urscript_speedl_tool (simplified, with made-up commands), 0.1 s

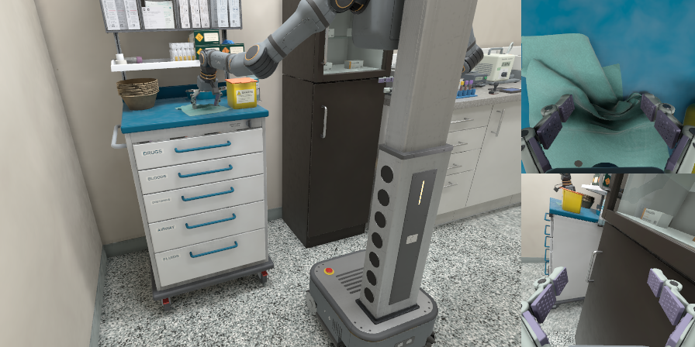R 598 273 1649, -99 7 9, 7 -26 96, 106. L -254 311 1426, -20 93 32, 85 1 52, 100. Camera 1297, -1 41 91, 100 3 0

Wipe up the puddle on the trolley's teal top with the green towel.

right: speedl(in_tool([0.000, 0.000, 0.000, 0.00, 0.00, 0.00]), a=5)
right: rq_move(0)
left: speedl(in_tool([-0.046, -0.016, -0.020, -0.02, 0.01, 0.07]), a=5)
left: rq_move(19)
